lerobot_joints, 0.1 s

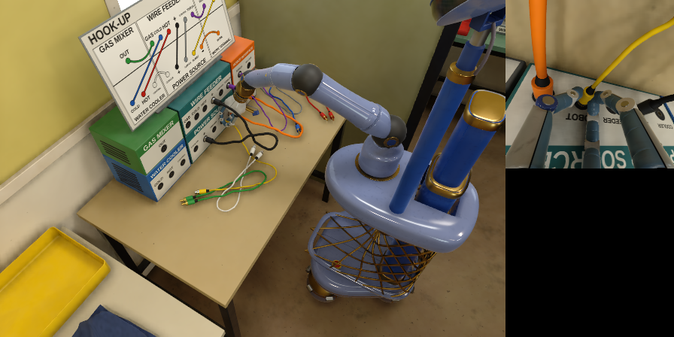R joints -28 52 -41 86 -111 -41 54, 697 59 871, 43 18 -89, 9 97 24, 9, tips 0 -19 149, 7 7 147, -2 8 145. Torso joints 500. Base. Camera -33 956 1911, 36 -53 -76, -85 -52 -4
{"j1.pos": -27.6, "j2.pos": 52.0, "j3.pos": -40.9, "j4.pos": 85.8, "j5.pos": -111.3, "j6.pos": -41.1, "j7.pos": 53.9, "grip.pos": 6, "thumb_x.pos": 0.0, "thumb_y.pos": -18.8, "thumb_z.pos": 149.4, "index_x.pos": 7.1, "index_y.pos": 7.2, "index_z.pos": 146.7, "middle_x.pos": -2.5, "middle_y.pos": 7.8, "middle_z.pos": 145.4, "t1.pos": 500.3, "forward.pos": 0.0, "left.pos": 0.0, "turn_left.pos": 0.0}

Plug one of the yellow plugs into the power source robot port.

{"j1.pos": -27.2, "j2.pos": 51.6, "j3.pos": -40.0, "j4.pos": 86.5, "j5.pos": -110.0, "j6.pos": -40.0, "j7.pos": 51.5, "grip.pos": 30, "thumb_x.pos": 0.0, "thumb_y.pos": 21.5, "thumb_z.pos": 122.4, "index_x.pos": -28.2, "index_y.pos": -16.3, "index_z.pos": 110.5, "middle_x.pos": 28.4, "middle_y.pos": -15.9, "middle_z.pos": 110.6, "t1.pos": 500.2, "forward.pos": 0.0, "left.pos": 0.0, "turn_left.pos": 0.0}
